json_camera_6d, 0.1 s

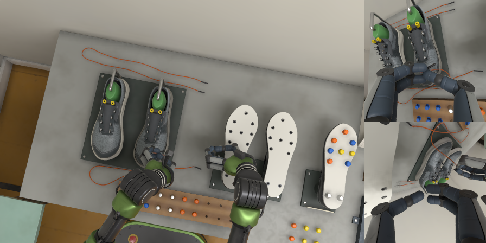R 92 85 1262, -63 -35 69, -77 37 -52, 3, tips 0 -11 129, 12 10 130, -12 10 131. L -79 99 1300, -11 -46 88, 86 40 32, 0, tips 0 4 128, 12 -5 131, -12 -4 130. Base. Camera 1452, -1 -13 -99
{"right": {"position": [0.092, 0.085, 1.262], "rotation": [0.077, 0.862, 0.500, -0.773, 0.369, -0.517], "gripper": 0.003, "thumb": [0.000, -0.011, 0.129], "index": [0.012, 0.010, 0.130], "middle": [-0.012, 0.010, 0.131]}, "left": {"position": [-0.079, 0.099, 1.300], "rotation": [0.499, -0.793, -0.349, 0.859, 0.402, 0.316], "gripper": 0.000, "thumb": [0.000, 0.004, 0.128], "index": [0.012, -0.005, 0.131], "middle": [-0.012, -0.004, 0.130]}, "base": [0.000, 0.000, 0.000]}

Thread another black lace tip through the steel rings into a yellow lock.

{"right": {"position": [0.088, 0.082, 1.266], "rotation": [0.064, 0.872, 0.485, -0.772, 0.352, -0.529], "gripper": 0.003, "thumb": [0.000, -0.011, 0.129], "index": [0.012, 0.010, 0.130], "middle": [-0.012, 0.009, 0.131]}, "left": {"position": [-0.120, 0.089, 1.319], "rotation": [0.482, -0.821, -0.307, 0.861, 0.378, 0.341], "gripper": 0.000, "thumb": [0.000, 0.003, 0.127], "index": [0.012, -0.003, 0.129], "middle": [-0.012, -0.002, 0.129]}, "base": [0.000, 0.000, 0.000]}
